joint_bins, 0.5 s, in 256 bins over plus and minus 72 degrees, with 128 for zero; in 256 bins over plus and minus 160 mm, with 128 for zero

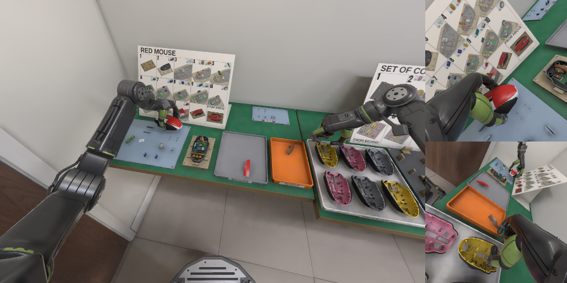R joints 56 59 -43 67 103 -88 -73, 502 -403 64, 0 -1 -100, 28 96 -1, 17, tips 17 25 106, 17 70 107, 6 43 74, -9 40 66, -21 39 60. L joints 52 20 -27 74 41 -78 -6, 634 175 51, -1 0 -100, -89 45 1, 62, tips 15 -7 124, 24 -84 125, 6 -85 126, -10 -43 56, -22 -42 50. Torso joints 380. Base. Head 0 48. Camera 102 -2 522, 67 0 -74, 0 -100 0

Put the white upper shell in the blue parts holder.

128 128 128 128 128 128 128 45 128 128 128 128 128 128 128 128 128 128 128 128 128 128 128 124 128 128 126 127 134 126 123 128 128 128 128 128 128 128 128 128 128 128 128 128 128 128 128 128 128 128 128 128
